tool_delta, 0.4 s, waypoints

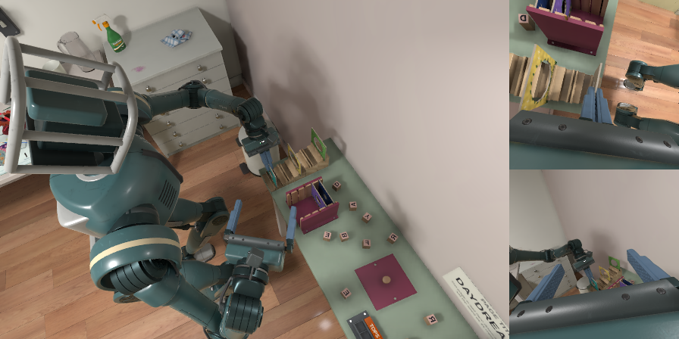R -61 619 267, 20 7 98, 98 -3 -20, 110. L -72 888 539, 18 90 -41, -91 0 -40, 1. Base. Camera 988, -12 85 51, 99 13 0

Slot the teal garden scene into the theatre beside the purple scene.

L546495438500500500499 B500500500
